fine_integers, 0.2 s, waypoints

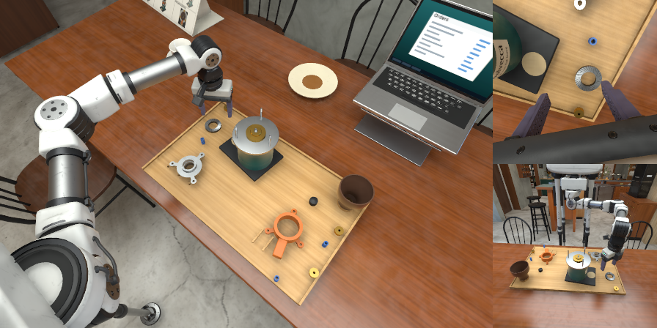R 780 219 841, 0 -1 -100, -53 85 -1, 76. Base. Camera 385 -250 1537, 38 34 -86, 64 -77 -2
77983,21923,84062,8631,-30129,142,7563,0,0,0

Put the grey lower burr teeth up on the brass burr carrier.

78096,23998,80163,9546,-29881,62,7563,-7,4,0
